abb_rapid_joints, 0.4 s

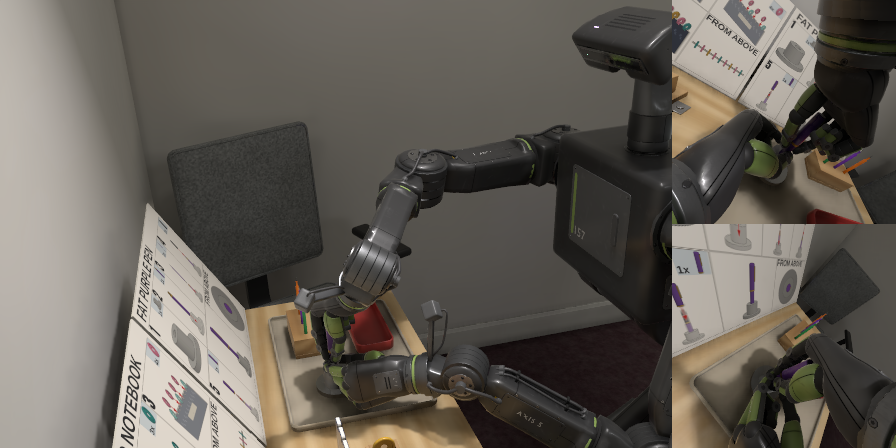R joints 95 -7 -100 55 -109 108 -52, 563 -8 74, 0 1 -100, 33 -94 -1, 4, tips 16 37 124, 23 54 125, 6 58 125, -10 41 57, -21 41 52. L joints 19 12 -28 106 18 -38 83, 555 -8 57, 34 -90 -27, -94 -35 -1, 0, tips 15 -41 122, 16 -62 125, 7 -45 63, -10 -43 56, -22 -42 51. Torso joints 299. Base. Camera 721 919 723, -17 -90 -41, -97 22 -7
T_ROB_R: MoveAbsJ [94.5,-6.8,-100.0,54.9,-108.6,107.6,-51.6], vmax, fine, tool0;
T_ROB_R: g_MoveTo 3.9;
T_ROB_R: Set_thumb [15.7,37.3,123.8];
T_ROB_R: Set_index [23.2,53.9,124.8];
T_ROB_R: Set_middle [5.8,58.5,125.1];
T_ROB_R: Set_ring [-9.5,41.3,57.4];
T_ROB_R: Set_little [-21.3,41.2,52.1];
T_ROB_L: MoveAbsJ [18.6,12.3,-27.8,105.6,18.1,-37.7,82.6], vmax, fine, tool0;
T_ROB_L: g_MoveTo 0.0;
T_ROB_L: Set_thumb [15.0,-41.3,122.2];
T_ROB_L: Set_index [15.6,-62.2,125.2];
T_ROB_L: Set_middle [6.7,-44.9,63.0];
T_ROB_L: Set_ring [-10.3,-42.9,56.3];
T_ROB_L: Set_little [-21.8,-41.5,51.2];
Set_torso [299.2];
Set_base [0.0,0.0,0.0];

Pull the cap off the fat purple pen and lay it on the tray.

T_ROB_R: MoveAbsJ [94.8,-6.8,-99.9,55.0,-108.5,107.9,-51.6], vmax, fine, tool0;
T_ROB_R: g_MoveTo 0.0;
T_ROB_R: Set_thumb [16.7,48.7,120.1];
T_ROB_R: Set_index [22.2,47.9,122.9];
T_ROB_R: Set_middle [5.6,51.4,122.0];
T_ROB_R: Set_ring [-10.6,42.2,56.3];
T_ROB_R: Set_little [-20.9,41.3,51.8];
T_ROB_L: MoveAbsJ [18.4,12.3,-27.8,105.5,18.0,-37.5,82.6], vmax, fine, tool0;
T_ROB_L: Set_thumb [21.0,-77.2,100.5];
T_ROB_L: Set_index [27.5,-10.5,87.3];
T_ROB_L: Set_middle [6.6,-45.1,63.2];
T_ROB_L: Set_ring [-10.5,-43.1,56.0];
T_ROB_L: Set_little [-21.4,-41.5,51.1];
Set_base [0.0,-0.1,0.0];
